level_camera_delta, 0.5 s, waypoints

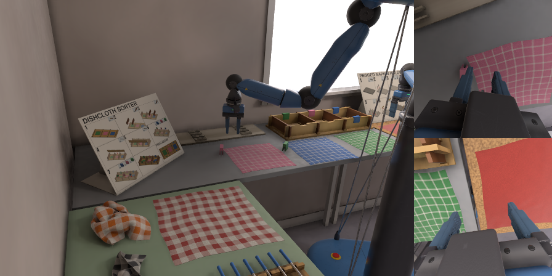R 1003 517 1605, 0 100 0, 92 0 38, 93. L 120 532 1389, 0 100 1, 99 0 -13, 38. Base. Camera 629, 0 38 93, 100 0 0

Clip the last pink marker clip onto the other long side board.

R500500500500501500500 L449522461499493500499 B500500500
